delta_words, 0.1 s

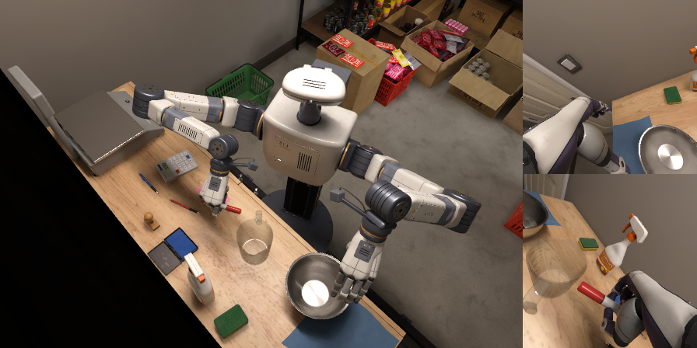R -115 1104 580, 2 100 0, -34 0 -94, 4, tips 18 33 106, 18 59 109, 6 45 63, -10 43 56, -22 42 51. L 216 881 291, 0 100 0, 44 0 90, 96, tips 15 12 123, 21 -106 124, 4 -106 125, -13 -107 122, -28 -104 102. Base. Camera 1270, 1 84 54, 100 -2 0

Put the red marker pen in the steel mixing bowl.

R right 50 up 3 near 26 ccw 2 close 4t500507497i501490495m500500500r500500500l501499500 L right 0 tipaway 0 B500500500
